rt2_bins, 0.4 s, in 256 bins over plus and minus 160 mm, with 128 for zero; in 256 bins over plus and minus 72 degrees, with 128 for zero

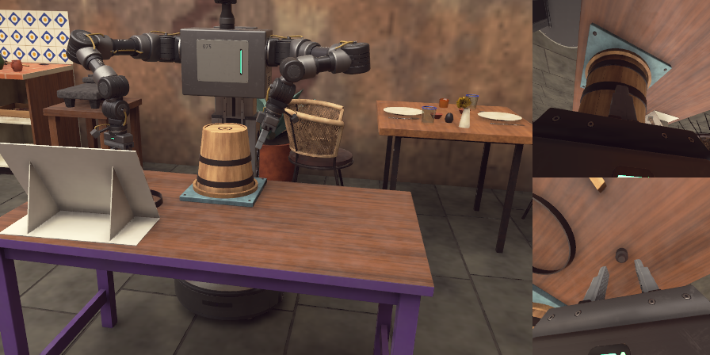R 502 -295 820, 0 1 -100, -45 -89 -1, 46. L 454 212 916, 7 -36 -93, 98 20 0, 0. Base. Camera 2126 506 1380, -93 -15 -33, -16 99 2

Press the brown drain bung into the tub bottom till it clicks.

0 128 126 126 128 128 127 148 128 128 128 128 128 128 255 128 128 128
